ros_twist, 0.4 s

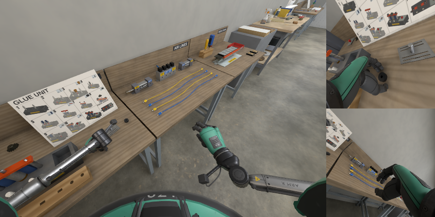R 365 -168 184, 70 11 -71, 65 31 69, 19, tips 15 30 124, 24 64 125, 6 64 125, -10 40 66, -22 39 59. L 380 336 17, 1 0 -100, -32 -95 0, 45, tips 15 -17 125, 24 -77 126, 6 -77 125, -10 -40 66, -21 -39 60. Base. Head -2 47. Camera 82 -3 657, 68 -2 -74, -3 -100 0

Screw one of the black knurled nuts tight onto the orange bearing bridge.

right_twist: {linear: {x: 0.000, y: 0.000, z: 0.000}, angular: {x: 0.00, y: 0.00, z: 0.00}}
right_gripper: {position: 0.020}
right_thumb: {thumb_x: 0.000, thumb_y: 0.000, thumb_z: 0.000}
right_index: {index_x: 0.000, index_y: 0.000, index_z: 0.000}
right_middle: {middle_x: 0.000, middle_y: 0.000, middle_z: 0.000}
right_ring: {ring_x: 0.000, ring_y: 0.000, ring_z: 0.000}
right_little: {little_x: 0.000, little_y: 0.000, little_z: 0.000}
left_twist: {linear: {x: 0.000, y: 0.000, z: 0.000}, angular: {x: 0.00, y: 0.00, z: 0.00}}
left_gripper: {position: 0.029}
left_thumb: {thumb_x: 0.000, thumb_y: -0.017, thumb_z: 0.000}
left_index: {index_x: 0.000, index_y: 0.023, index_z: 0.000}
left_middle: {middle_x: 0.000, middle_y: 0.017, middle_z: 0.000}
left_ring: {ring_x: 0.000, ring_y: 0.000, ring_z: 0.000}
left_little: {little_x: 0.000, little_y: 0.000, little_z: 0.000}
cmd_vel: {linear: {x: 0.000, y: 0.000}, angular: {z: 0.000}}
head: {pan: 0.00, tilt: 0.00}
